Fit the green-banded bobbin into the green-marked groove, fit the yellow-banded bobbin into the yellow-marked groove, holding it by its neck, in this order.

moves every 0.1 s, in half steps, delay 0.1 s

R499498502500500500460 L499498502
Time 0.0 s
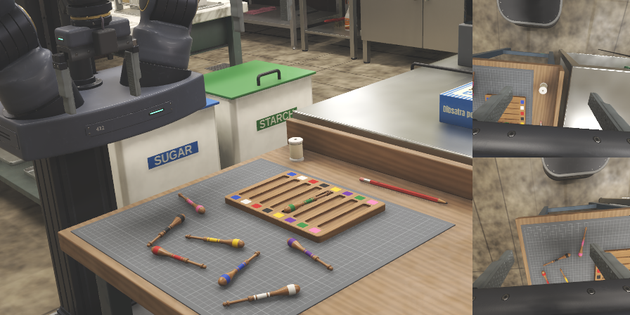C521 R437582539500600500577500564110e374490571 L505569607500600500577500564110e483484678

R510502500500494500460
R526506495500484497460
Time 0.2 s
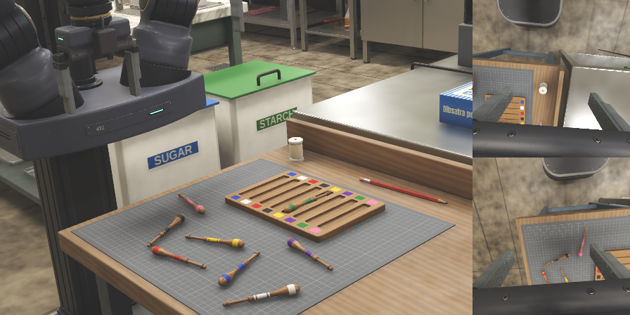C521 R437583539500600500576500565110e374490571 L505569607500600500577500564110e483484678

R546512489499474494500 L499500502
R558514486499468492460
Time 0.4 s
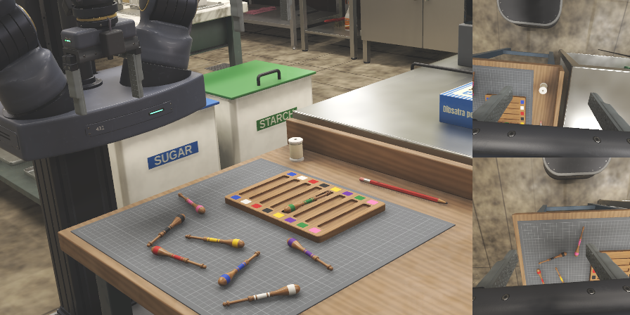C521 R442584538502600500570499571084e377491568 L505569607500600500577500564110e483484678

R565516486499462492460
R568516486499460492460
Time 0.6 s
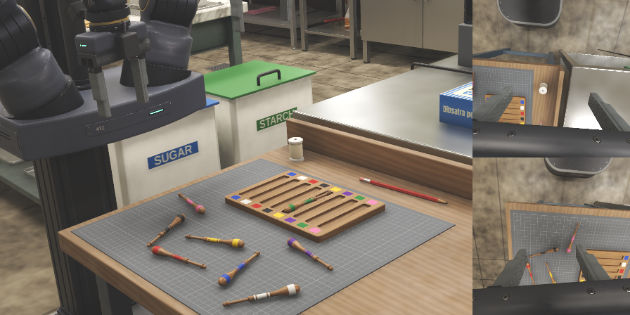C521 R449585536505600500560497580056e381494565 L505569607500600500577500564110e483484678

R566516485498462493464
R566516485498462493500
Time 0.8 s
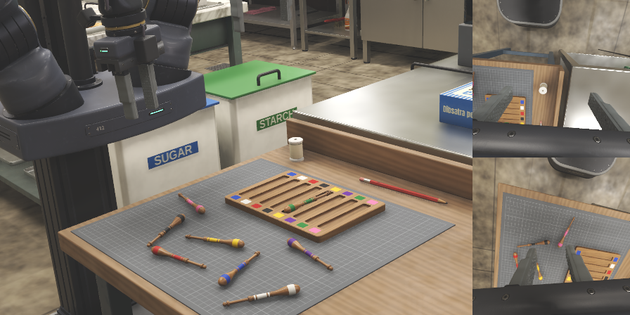C521 R456587535507600501548496587027e385497561 L505569607500600500577500564110e483484678

R568516486499462492500
R565516486499462492500
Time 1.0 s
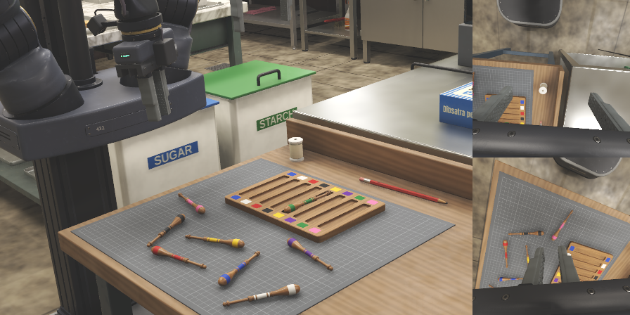C521 R465590533510600502532495594020e390500558 L505569607500600500577500564110e483484678

R564516485499462492500
R568516486499462492500
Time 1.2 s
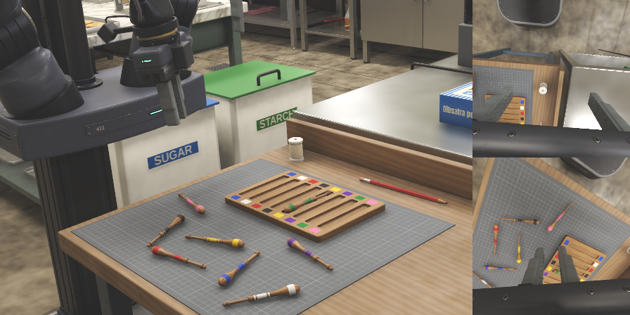C521 R470591531511599503522495597020e394504555 L505569607500600500577500564110e483484678

R572518484499462492500
R572520484499462492500
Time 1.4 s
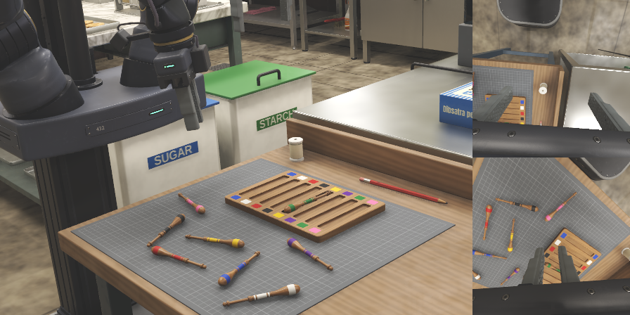C521 R477593530514599504508494599020e399509552 L505569607500600500577500564110e483484678

R570524483499462492500
R569526484499462492500
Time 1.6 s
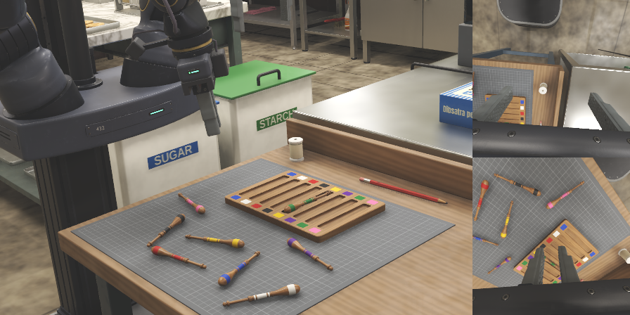C521 R485595528515599506494494600020e405515550 L505569607500600500577500564110e483484678

R564528485498462493500
R560530487499462492500
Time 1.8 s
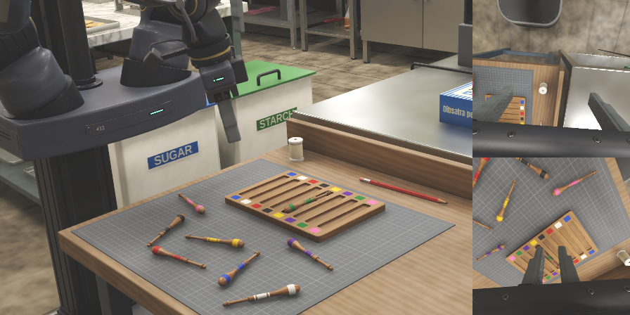C521 R493599526517598509477495597020e410521548 L505569607500600500577500564110e483484678

R556532489499462492500
R551536488499462492500
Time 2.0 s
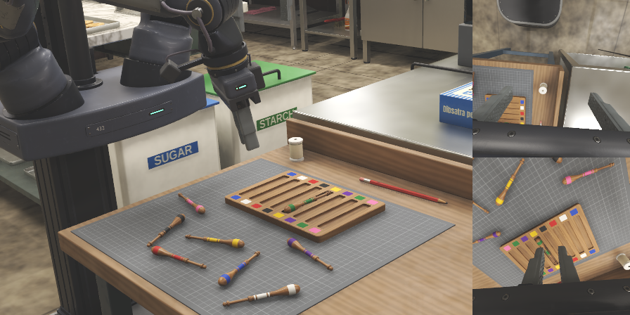C521 R498602525518598511467496594020e416528547 L505569608500600500577500564110e483484678

R547536490499462492500
R543540490499462492500
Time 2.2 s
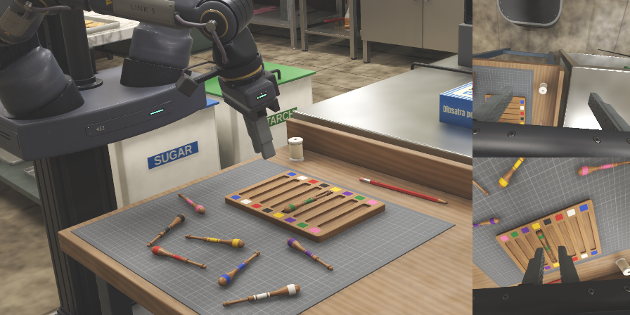C521 R504607523519597514451497587020e421535547 L505569608500600500577500564110e483484678

R536538492498466493500
R528534493498472493500
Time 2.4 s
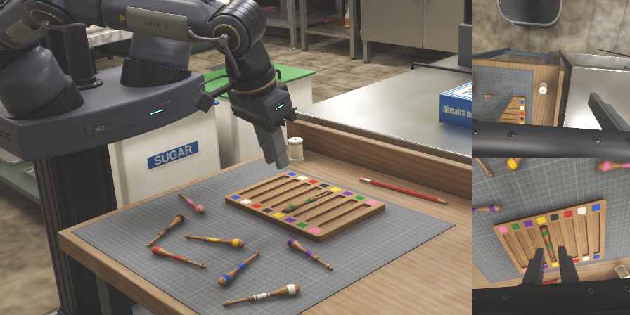C521 R507610522519597515443498582020e426542548 L505569607500600500577500564110e483484678

R518522496498480496500
R507510498
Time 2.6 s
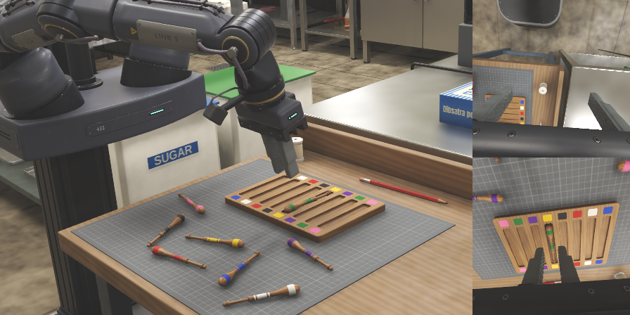C521 R509613522520597516437500578020e429546549 L505569608500600500577500564110e483484678

hold
hold
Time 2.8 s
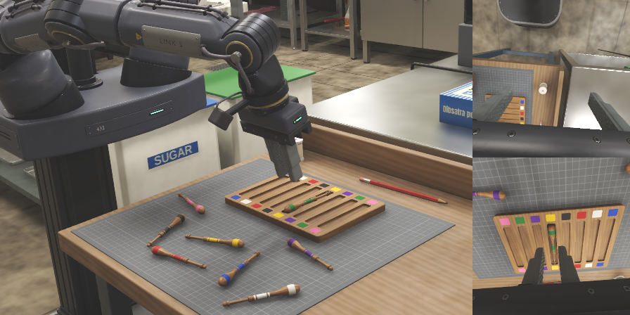C521 R509613522520597516436500577020e429547550 L505569608500600500577500564110e483484678

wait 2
R498498503
R495496504
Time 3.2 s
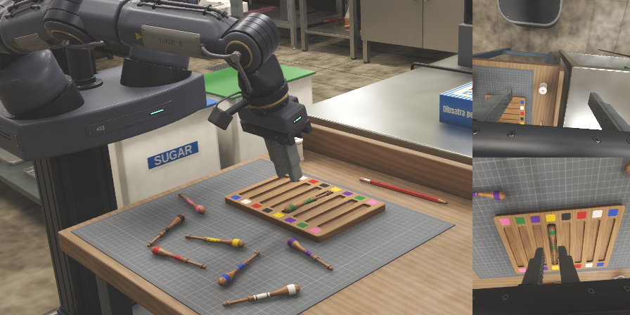C521 R509613522520597516436500577020e429547550 L505569608500600500577500564110e483484678

hold
hold
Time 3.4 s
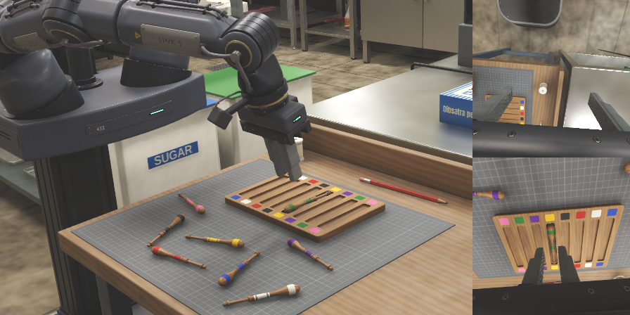C521 R509613522520597516436500577020e429546549 L505569608500600500577500564110e483484678

hold
R499514504
R502528507
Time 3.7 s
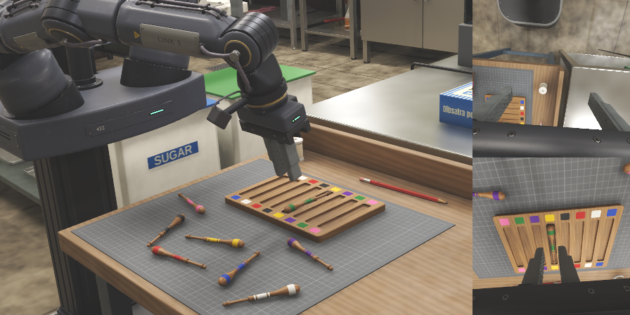C521 R509614522520597516436500577020e429546549 L505569608500600500577500564110e483484678

R502538507
R504534505
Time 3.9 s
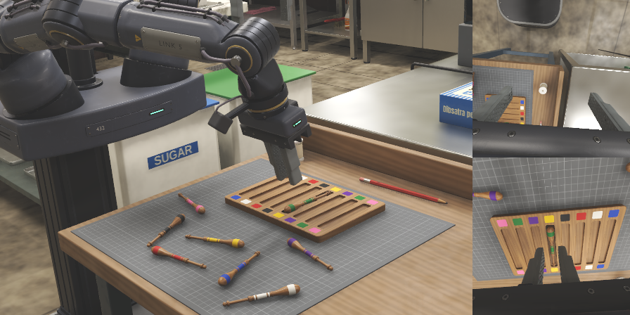C521 R510617523520597516436500577020e429549549 L505569608500600500577500564110e483484678

R501534506501502498500
R499528504
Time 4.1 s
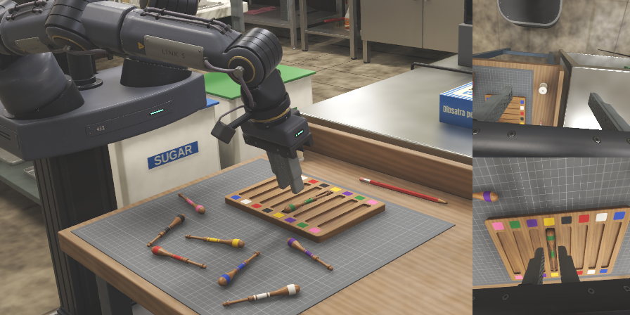C521 R510622523520597516437500577020e430550549 L505569608500600500577500564110e483484678

R498524503
R500520503
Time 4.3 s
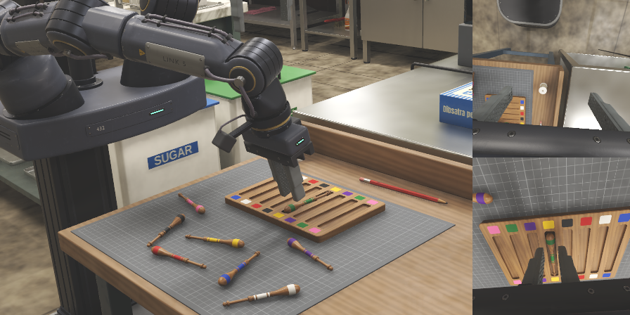C521 R510624523520596517437500578020e430552549 L505569608500600500577500564110e483484678

R499516502
R499510502
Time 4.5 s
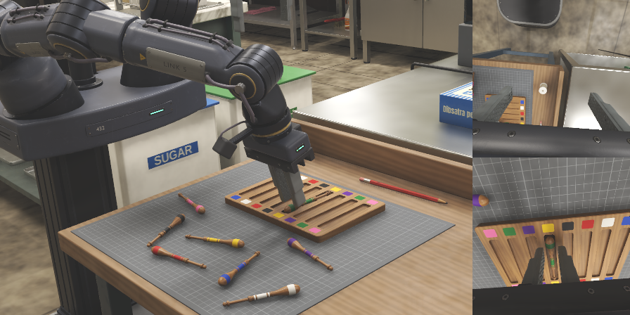C521 R510626523520596517437500578020e430553549 L505569608500600500577500564110e483484678

hold
hold
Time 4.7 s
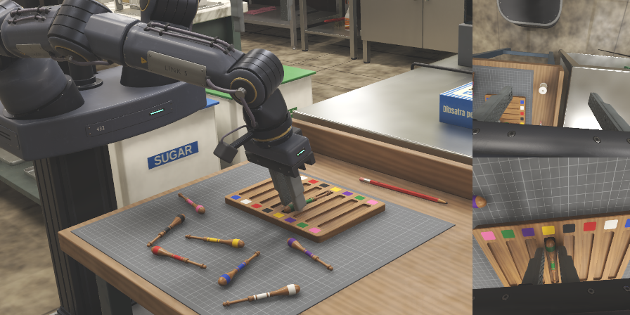C521 R510627523520596517437500578020e430553549 L505569608500600500577500564110e483484678

R499498502500500500480
hold
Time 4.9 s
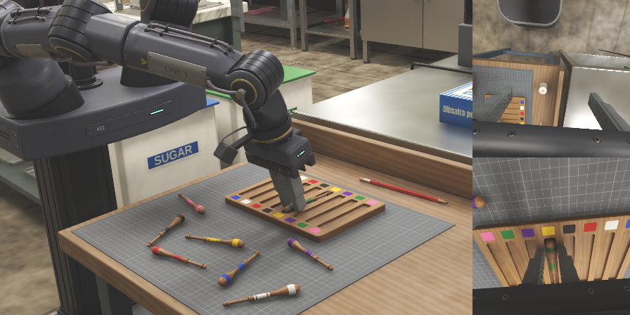C521 R510627523520596517437500578020e430554549 L505569608500600500577500564110e483484678

hold
hold
